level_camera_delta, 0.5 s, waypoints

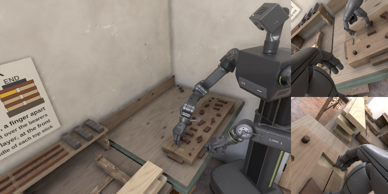R 127 755 800, -3 100 -4, -71 -5 -70, 49, tips 13 9 104, 20 71 105, 5 70 106, -9 34 55, -18 33 50. L 267 683 627, -5 100 2, 94 5 -33, 50, tips 13 -8 104, 20 -70 105, 6 -71 106, -8 -34 55, -18 -33 50. Base. Camera 837, -5 47 88, 99 11 0

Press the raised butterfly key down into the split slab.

R504517505499500502505t499495501i500500500m500500500r500500500l501500499 L499500500500500500501t499499500i500500500m500501500r500500500l500500500 B500500500
